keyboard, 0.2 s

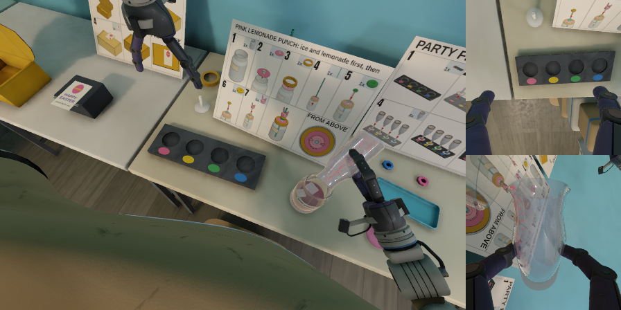R 253 383 197, -32 -18 93, -37 -88 -30, 49, tips 0 -38 145, 0 28 146. L -145 312 368, 0 100 0, 93 0 -37, 126, tips 0 75 146, 0 -74 147. Base. Camera 581, 0 88 47, 100 0 0

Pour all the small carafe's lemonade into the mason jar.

R> d9 f10 w7 k7 j9 x15
